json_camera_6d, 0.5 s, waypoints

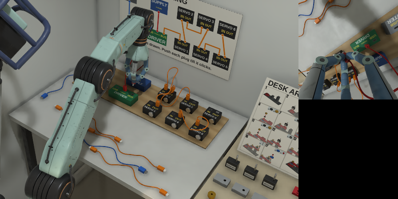R -58 -88 1664, -12 85 51, 14 -49 86, 13, tips 0 -18 146, 12 -5 144, -11 -7 143. Base. Camera 1152, 5 -77 -64
{"arm": {"position": [-0.058, -0.088, 1.664], "rotation": [-0.982, -0.175, 0.065, 0.144, -0.489, 0.860], "gripper": 0.013, "thumb": [0.000, -0.018, 0.146], "index": [0.012, -0.005, 0.144], "middle": [-0.011, -0.007, 0.143]}, "base": [0.000, 0.000, 0.000]}

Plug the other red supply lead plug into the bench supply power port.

{"arm": {"position": [-0.031, -0.141, 1.736], "rotation": [-0.949, 0.124, -0.290, -0.275, -0.779, 0.564], "gripper": 0.025, "thumb": [0.000, -0.014, 0.145], "index": [-0.021, -0.010, 0.120], "middle": [0.022, -0.011, 0.120]}, "base": [0.000, 0.000, 0.000]}
